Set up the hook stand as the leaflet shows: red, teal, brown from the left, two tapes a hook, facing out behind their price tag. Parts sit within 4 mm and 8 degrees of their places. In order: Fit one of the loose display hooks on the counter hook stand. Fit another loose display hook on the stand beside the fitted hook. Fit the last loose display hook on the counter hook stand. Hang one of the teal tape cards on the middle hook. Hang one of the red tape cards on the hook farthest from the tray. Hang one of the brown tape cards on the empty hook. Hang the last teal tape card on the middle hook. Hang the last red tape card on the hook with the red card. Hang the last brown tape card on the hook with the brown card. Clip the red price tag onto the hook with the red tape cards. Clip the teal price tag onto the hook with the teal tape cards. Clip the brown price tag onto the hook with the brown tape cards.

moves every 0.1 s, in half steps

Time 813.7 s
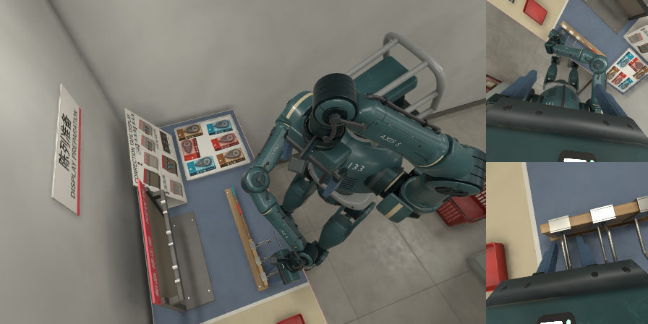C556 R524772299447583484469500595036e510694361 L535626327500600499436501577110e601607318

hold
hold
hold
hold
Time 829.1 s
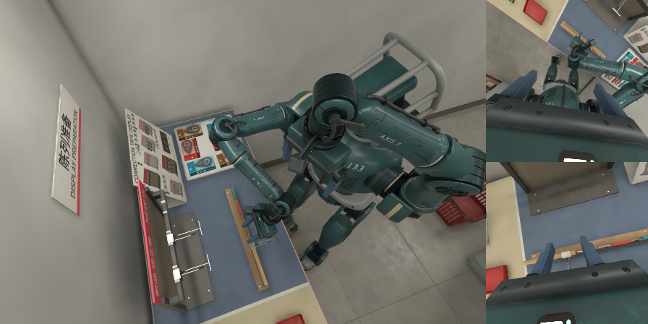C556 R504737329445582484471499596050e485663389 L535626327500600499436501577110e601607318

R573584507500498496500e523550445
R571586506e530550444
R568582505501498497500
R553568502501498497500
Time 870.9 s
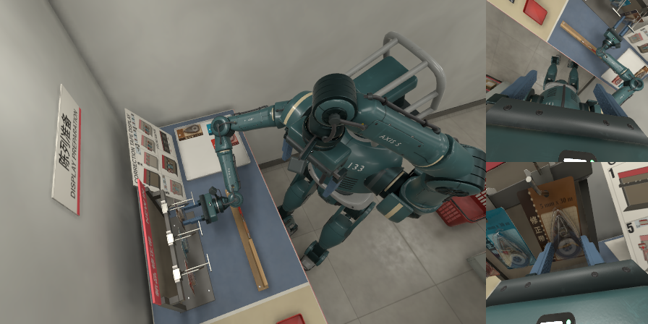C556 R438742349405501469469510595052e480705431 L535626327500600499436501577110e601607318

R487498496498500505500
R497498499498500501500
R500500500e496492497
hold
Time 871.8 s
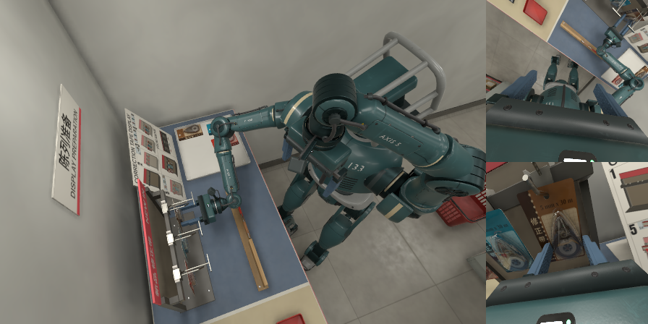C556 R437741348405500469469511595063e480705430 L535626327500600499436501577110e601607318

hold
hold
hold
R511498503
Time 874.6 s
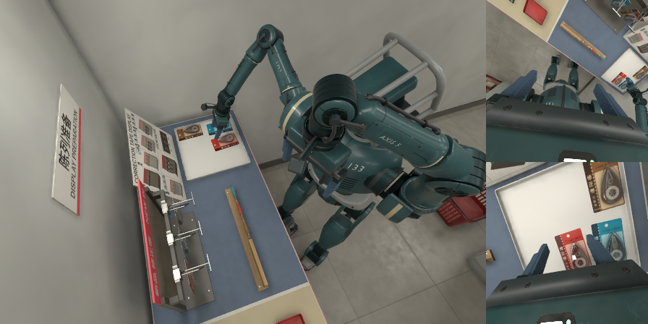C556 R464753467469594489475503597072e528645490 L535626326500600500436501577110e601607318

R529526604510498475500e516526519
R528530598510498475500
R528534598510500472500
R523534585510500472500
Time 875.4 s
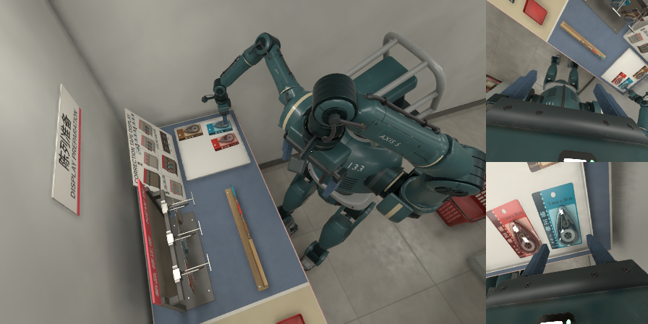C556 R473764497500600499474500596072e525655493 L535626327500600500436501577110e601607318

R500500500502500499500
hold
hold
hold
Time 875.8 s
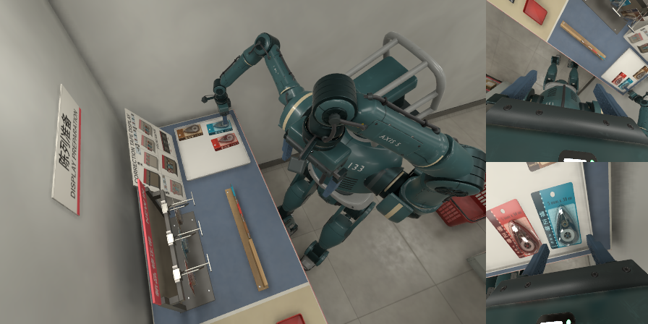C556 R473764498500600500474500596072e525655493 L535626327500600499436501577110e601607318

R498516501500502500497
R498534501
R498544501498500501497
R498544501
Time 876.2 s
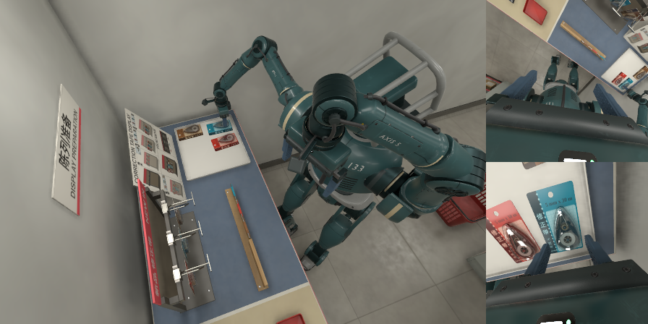C556 R473768498500600500474500597066e522658493 L535626327500600499436501577110e601607318

R498540501501500502497
R500532500
R500518500500500500500
hold
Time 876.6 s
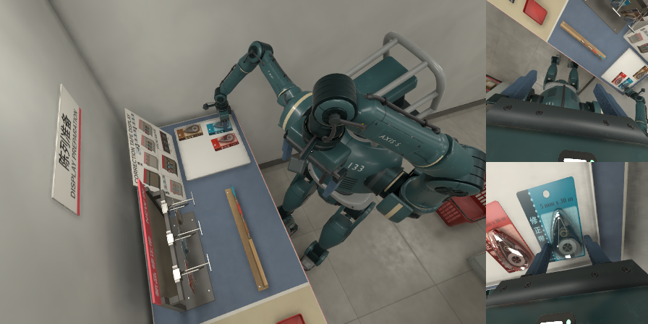C556 R472777498499600500474500597063e519662493 L535626327500600499436501577110e601607318

hold
hold
R500500500500500500497
hold
R500500500500500500497
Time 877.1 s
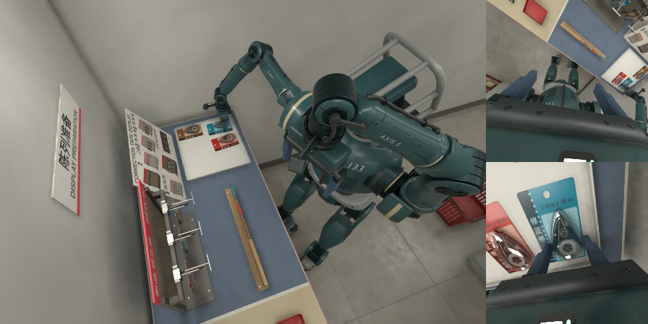C556 R472777498499600500474500597060e519663493 L535626327500600499436501577110e601607318

hold
R500500500500500500497
hold
R500500500500500500497
hold
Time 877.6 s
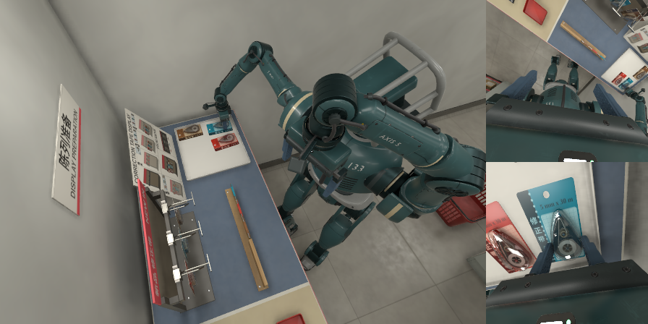C556 R472777498499600500474500597053e519663493 L535626327500600499436501577110e601607318

R500500500500500500497
hold
R501490497499500503497
R500474491498500505500
R498462470497500511500
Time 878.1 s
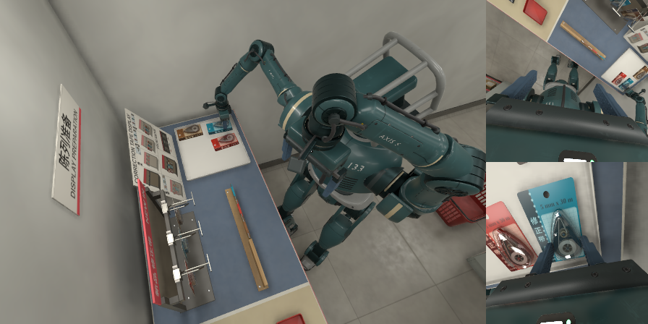C556 R472774497497600499474500597052e521660493 L535626327500600499436501577110e601607318

R496460435495500516500
R493464407494502519500
R492470396494502519500
R492476392494500519500
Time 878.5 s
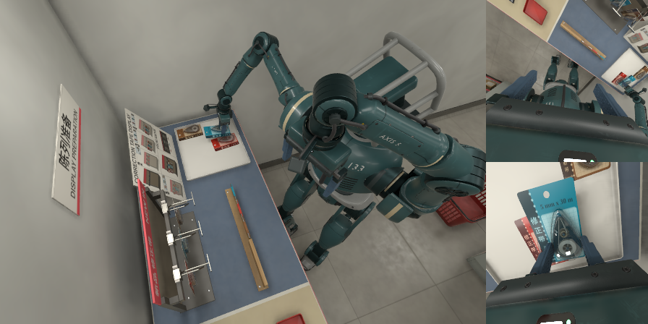C556 R471766479484599496475500597052e523652491 L535626327500600499436501577110e601607318

R492482389492500520500
R493486391492500520500e491502496
R493488391491500518500
R491488390492502520500
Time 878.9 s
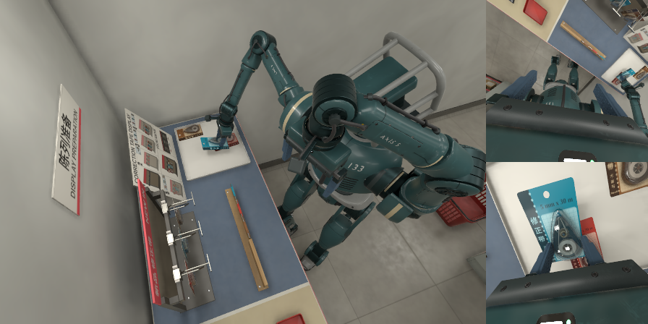C556 R469763455471595491474502597052e521651490 L535626327500600499436501577110e601607318

R490490393492502520500
R489490391491500522500
R491492390491500522500
R491492390491500522500
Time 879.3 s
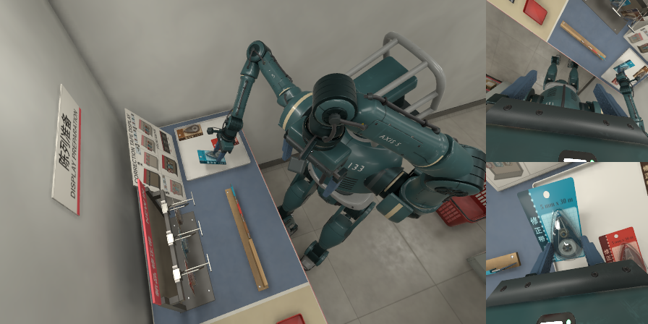C556 R467761431456589486474503597052e516665492 L535626327500600499436501577110e601607318

R492492389491500522500
R495490390490502523500
R498490391490502523500
R500488392490500523500
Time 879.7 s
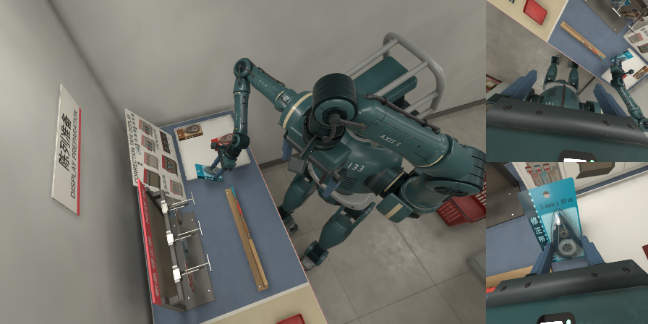C556 R466759407441579481474505597052e502679484 L535626327500600499436501577110e601607318

R501486389490500523500
R505484392490500523500
R506484393491500522500
R508480393491500522500e457568399
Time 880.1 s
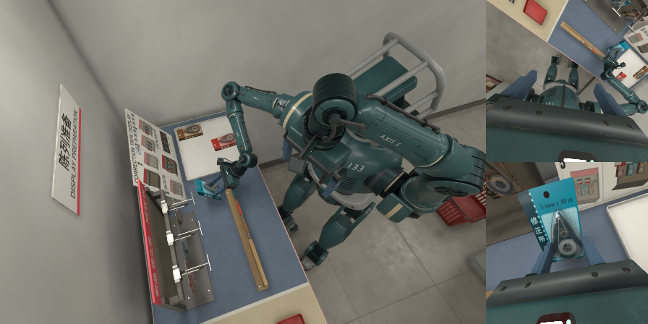C556 R466755383428565475473507596052e489696466 L535626327500600499436501577110e601607318

R510478393491500522500e463558393
R512476393491500522500
R513474394491502522500
R514472396491502522500
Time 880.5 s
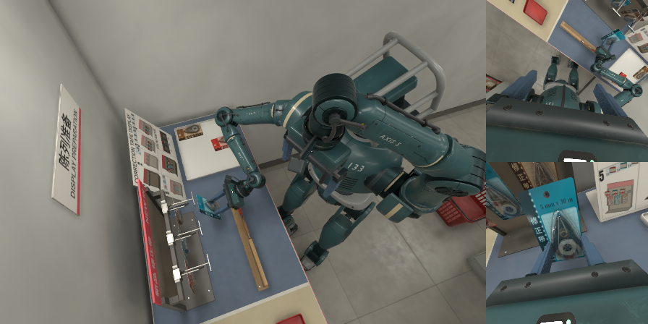C556 R468751362419552473473508596052e483709442 L535626327500600499436501577110e601607318

R514470396491500522500e499532388
R512468397491500522500e504520390
R513466399490500525500e513518394
R510470418490500525500e515514416
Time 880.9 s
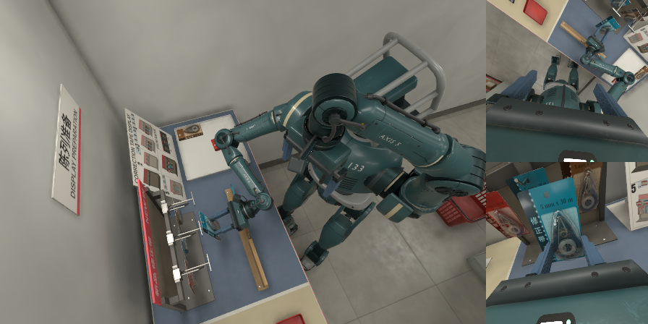C556 R471743337410533471472510596052e484715418 L535626327500600499436501577110e601607318

R503480449492500520500e511506447
R497490477496500513500
R498496492
hold
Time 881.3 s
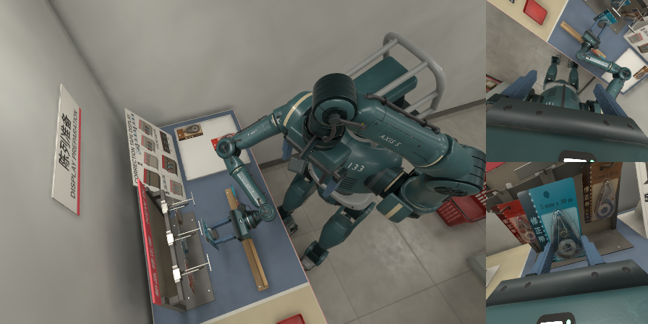C556 R471740330407522470472510595052e485715410 L535626327500600499436501577110e601607318

hold
hold
hold
R491494496
R479488490497500499500
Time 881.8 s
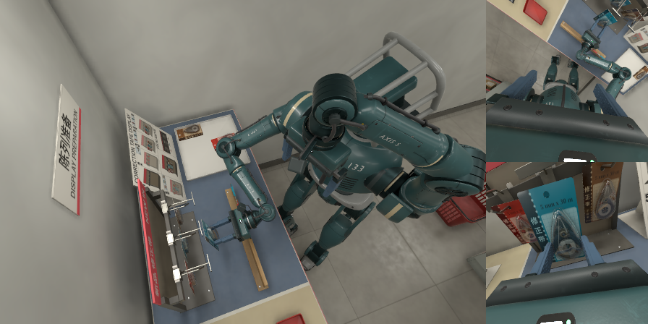C556 R470740329407522470471510595052e485715410 L535626327500600499436501577110e601607318

R474488489
R475492490
R479498495
R485502497
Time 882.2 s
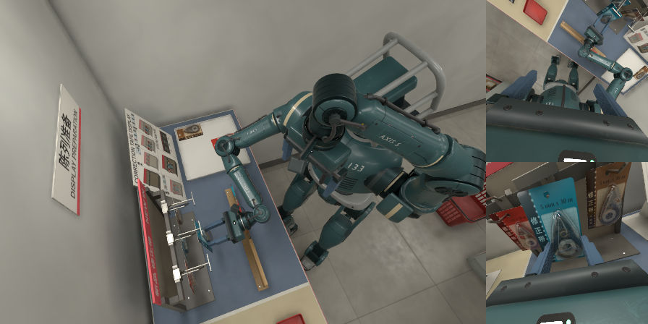C556 R465738327407522470471511595052e484714411 L535626327500600499436501577110e601607318

R487506496
R486510494
R486510494
R487508496
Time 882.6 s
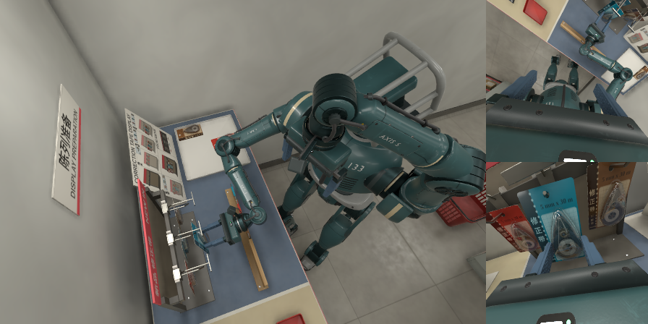C556 R462739326407522470472511595052e484714411 L535626327500600499436501577110e601607318

R487508496
R484508495499500503500
R473506491497500515500e501498493
R464506487491498527500e504502487
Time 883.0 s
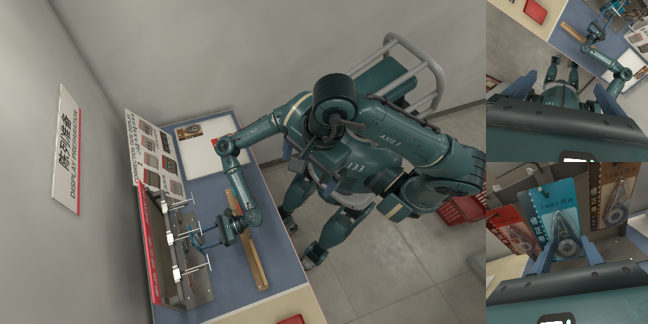C556 R457741325406517469471511595052e485714410 L535626327500600499436501577110e601607318

R463502485491500530500
R469502489492500524500
R484500495496500513500
hold
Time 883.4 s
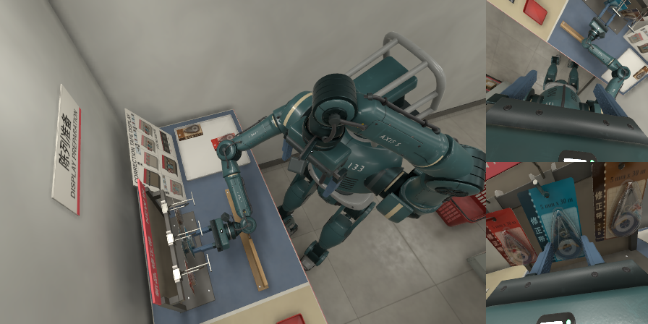C556 R451741323405499469469511594052e486715408 L535626327500600499436501577110e601607318

hold
R500500500500500500520
hold
hold
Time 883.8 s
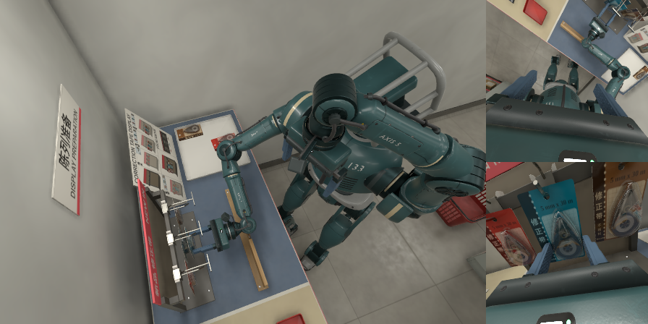C556 R451741323405499469469511594063e486715408 L535626327500600499436501577110e601607318

hold
R503500501
R520496508
R537492515501500497500
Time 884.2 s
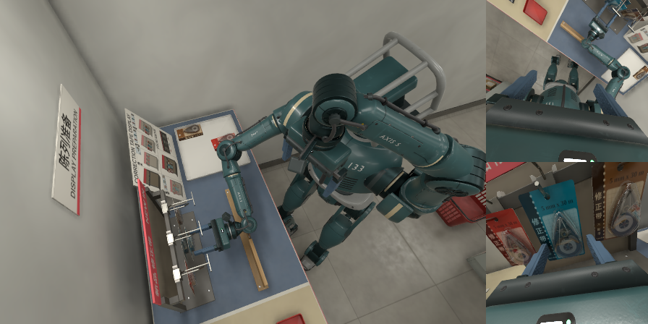C556 R453741323405499469469511594072e486716408 L535626327500600499436501577110e601607318

R538490525503500489500
R529494539508498480500e485486537
R517502563511496474500e477476564
R506506589512496471500e477470591
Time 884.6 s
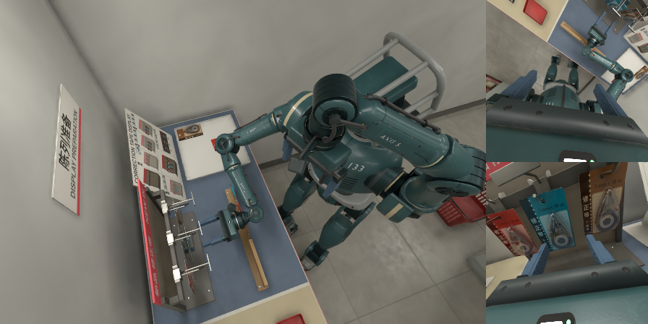C556 R459740330406510468469510594072e483713417 L535626327500600500436501577110e601607318

R499510602513498469500e482468606
R495512608513498469500e491462613
R492514607512498471500e500458614
R492514607511498474500e509450614
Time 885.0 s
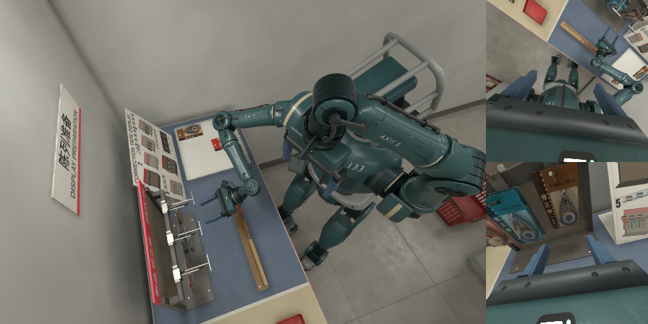C556 R459743355413537468469508595072e481705441 L535626327500600500436501577110e601607318

R494518611512498471500e519442616
R496518610512496471500e533438611
R500516608512496471500
R503518611514498470500
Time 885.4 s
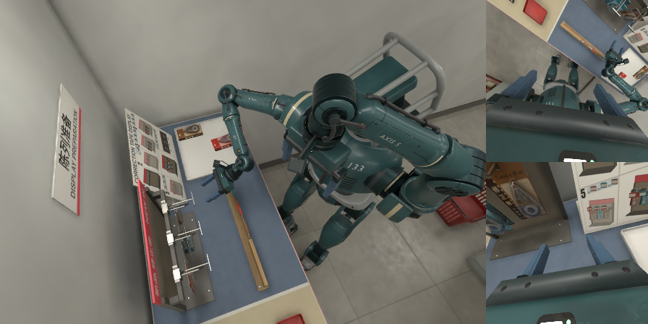C556 R459746379424558470468507594072e488692466 L535626327500600500436501577110e601607318

R507518609516498469500
R509518610516498469500
R514518610514498470500
R518518610514498470500
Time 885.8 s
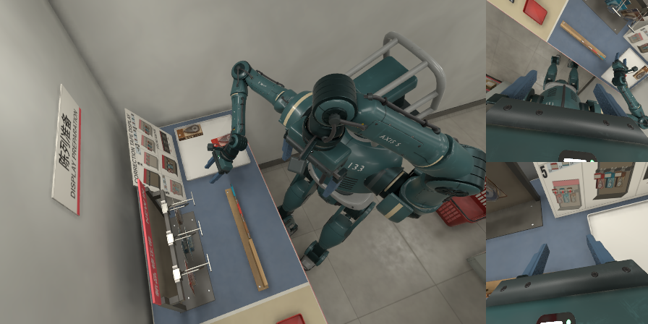C556 R462750403440576476467504594072e503678485 L535626327500600500436501577110e601607318

R523518610514498470500
R525518609514500470500
R526518608513500473500e564452528
R528518607513498473500e557452520
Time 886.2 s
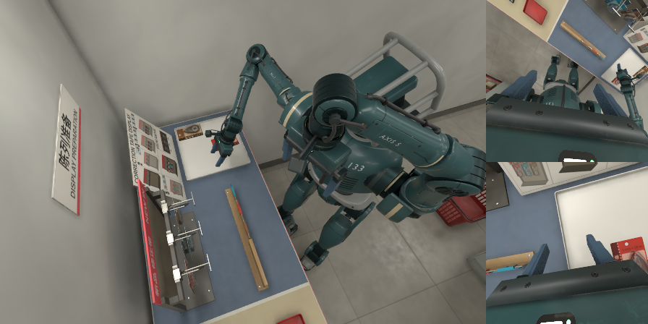C556 R467754427458589483467502594072e519666493 L535626327500600500436501577110e601607318

R531520608511498474500e548450509
R531518608512498476500e537452501
R531518608512498476500e528458497
R533520607511498474500e518466495
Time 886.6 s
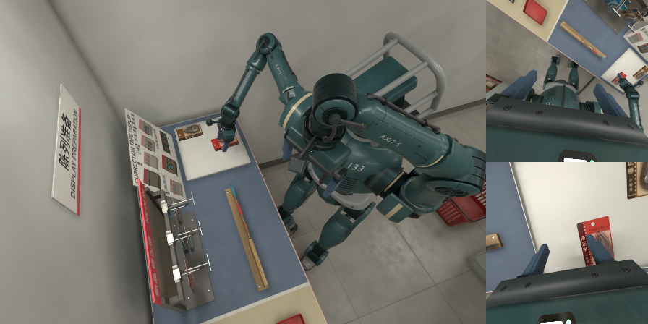C556 R474758451476597491466501594072e528655494 L535626327500600499436501577110e601607318

R532522605512496471500e510478497
R530522597512496471500
R521518568510498477500
R512514537509498482500
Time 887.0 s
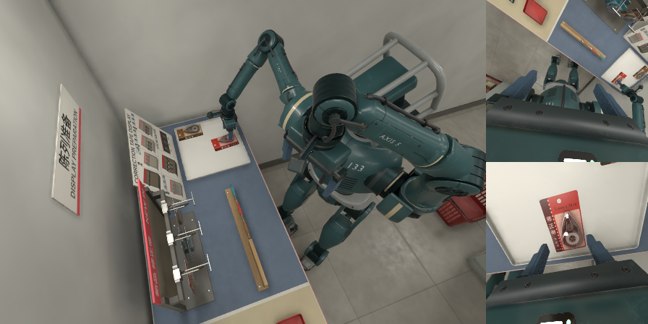C556 R480763471496600498465500594072e528653494 L535626327500600499436501577110e601607318

R506508515
hold
hold
hold
hold
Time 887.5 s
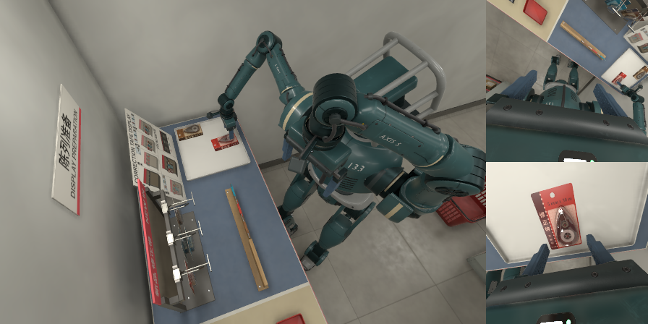C556 R481764473500600500464500593072e527653493 L535626327500600499436501577110e601607318

R500516500500500500497
R500532500
R500542500500500500497
R501544502
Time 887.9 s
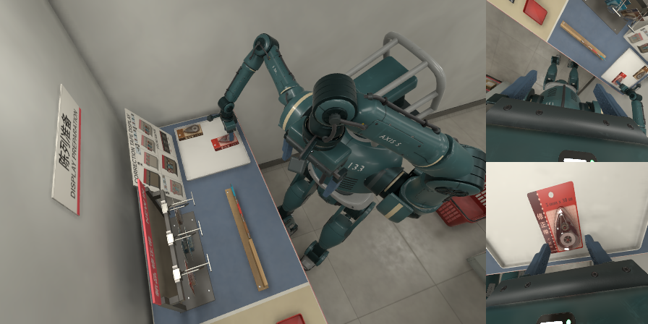C556 R481768472500600500464500593067e523656493 L535626327500600499436501577110e601607318

R501540502500500500497
R498532501
R500518500
hold
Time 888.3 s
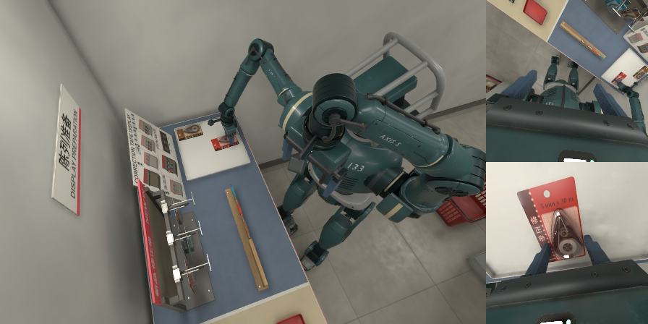C556 R481776473500600500464500593064e519660492 L535626327500600499436501577110e601607318

hold
hold
R498500501500500500497
hold
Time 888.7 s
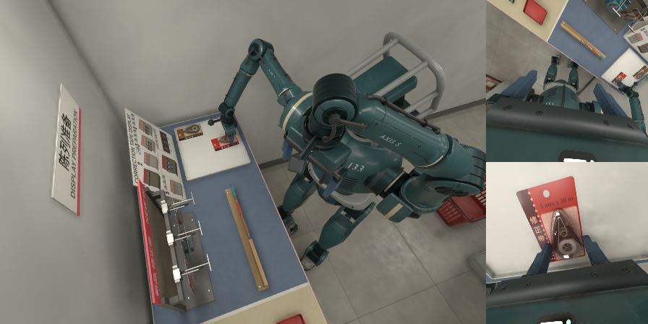C556 R481776473500600500464500593061e519660492 L535626327500600499436501577110e601607318

R500500500500500500497
hold
R500500500500500500497
hold
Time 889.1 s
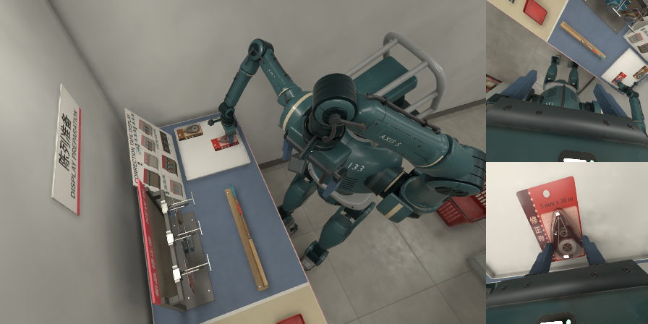C556 R481776473500600500464500593055e519660492 L535626327500600499436501577110e601607318

R500500500500500500497
hold
R500500500500500500497
hold
R499496498500500500497
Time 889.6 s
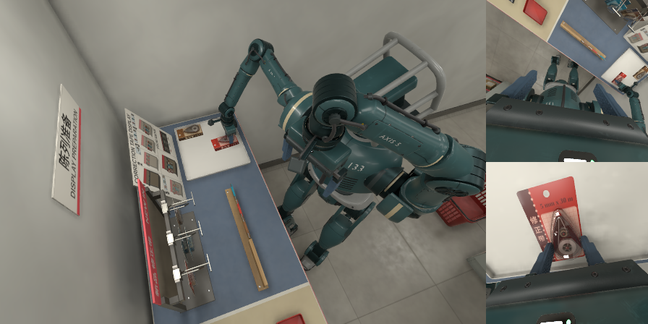C556 R481776473500600500464500593052e519660492 L535626327500600499436501577110e601607318

R499482489498500501500
R497464477497502504500
R493456447496502506497
R489454418495500507500
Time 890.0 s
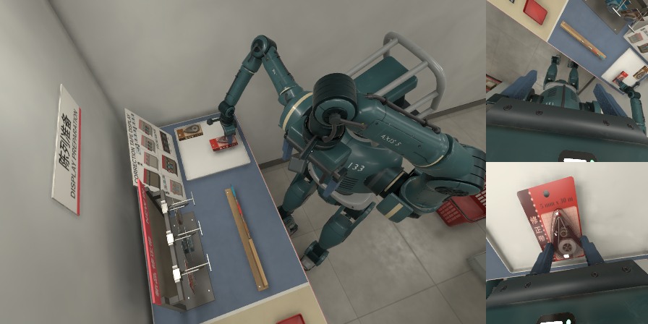C556 R479769464496600498465501594052e522657493 L535626327500600499436501577110e601607318

R491458399494500505500e498508501
R490462393495500507500
R492466392495500507500
R493470391493502508500
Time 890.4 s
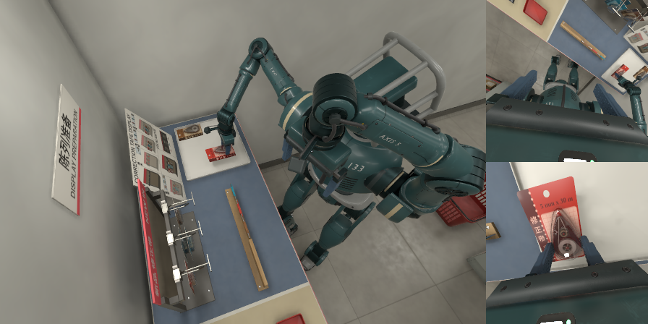C556 R477760441491599494465503593052e519660492 L535626327500600499436501577110e601607318

R495474390492502511500
R496474387493502513500
R496476387492502515500
R499480388490502516500
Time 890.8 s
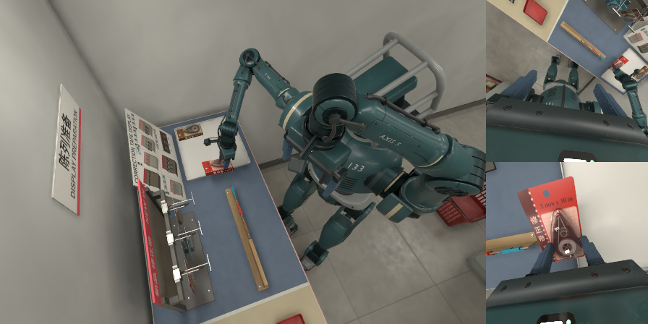C556 R476755417481598489466504594052e510669489 L535626327500600499436501577110e601607318

R501484389490502516500
R502484386491502518500
R504486385490502521500
R507488386490504523500
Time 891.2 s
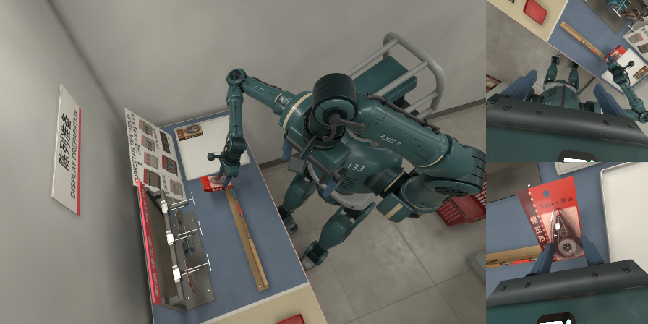C556 R477752392467593483466505594052e496685477 L535626327500600499436501577110e601607318

R507490386490504523500e440572405
R508490388490502525500e450572393
R508490385490502528500e460572383
R512492388489504526500e472566380
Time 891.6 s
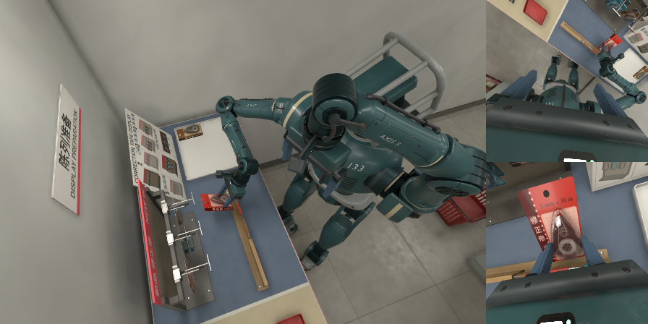C556 R478750370451585479468505594052e484701454 L535626327500600499436501577110e601607318

R511490386489504526500
R510490389488504529500
R510488389488504529500
R511488386488502529500e514528378
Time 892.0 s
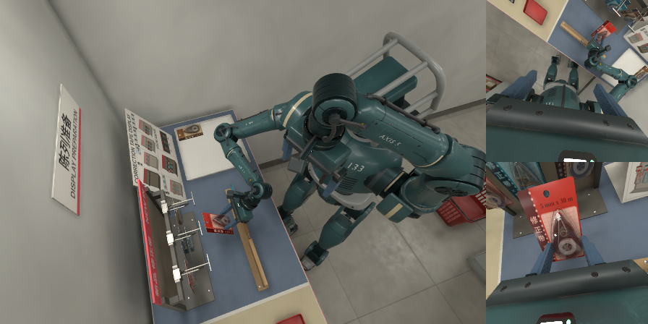C556 R480747342432568474470507595052e483713427 L535626327500600499436501577110e601607318

R511486386489502531500e518518383
R509486387489504531500e526514385
R507484391487504531500e534508392
R504482390486502534500e540500398
